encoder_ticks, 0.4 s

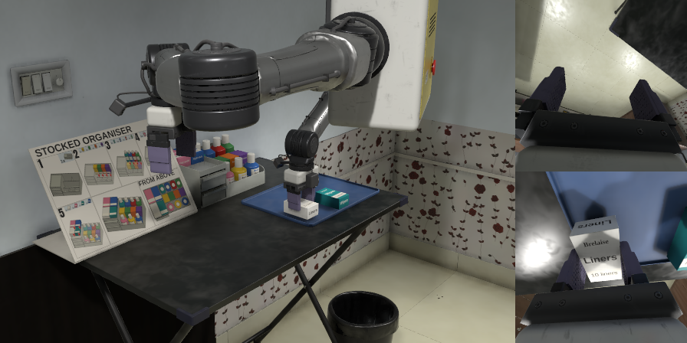R joints 37 60 -95 124 36 -67 101, 245 -263 799, -1 0 -100, -39 -92 0, 49. L joints 98 81 -101 138 88 -87 57, 330 342 1109, 0 0 -100, 0 -100 0, 94. Torso joints 437. Base. Camera -176 1343 1467, 31 -89 -33, -95 -32 -1
2464,2729,969,3462,2455,1284,3193,49,3160,2967,896,3623,3051,1061,2702,94,437,0,0,2048

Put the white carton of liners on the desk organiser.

2585,2722,1007,3429,2617,1247,3103,47,3161,2968,897,3623,3053,1060,2701,94,437,0,0,2048
